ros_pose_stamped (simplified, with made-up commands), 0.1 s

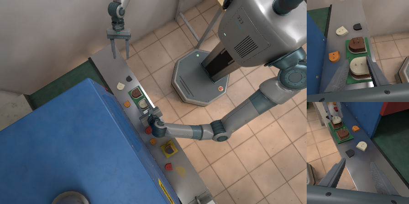R 594 -345 135, 39 56 -73, 82 -57 0, 68. L 640 -29 61, 1 -69 -72, -100 0 0, 49. Base. Camera 640 79 1143, -6 -8 -100, -84 54 1
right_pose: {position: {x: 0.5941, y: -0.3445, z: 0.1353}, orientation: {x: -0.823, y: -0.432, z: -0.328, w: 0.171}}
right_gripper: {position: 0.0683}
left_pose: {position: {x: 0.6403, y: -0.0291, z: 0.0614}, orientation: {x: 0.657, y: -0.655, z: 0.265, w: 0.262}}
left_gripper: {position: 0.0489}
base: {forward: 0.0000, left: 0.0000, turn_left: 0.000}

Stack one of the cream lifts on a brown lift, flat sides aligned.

right_pose: {position: {x: 0.5941, y: -0.3446, z: 0.1353}, orientation: {x: -0.823, y: -0.432, z: -0.328, w: 0.171}}
left_pose: {position: {x: 0.6404, y: -0.0293, z: 0.0543}, orientation: {x: 0.657, y: -0.655, z: 0.266, w: 0.262}}
left_gripper: {position: 0.0392}
base: {forward: 0.0000, left: 0.0002, turn_left: 0.000}
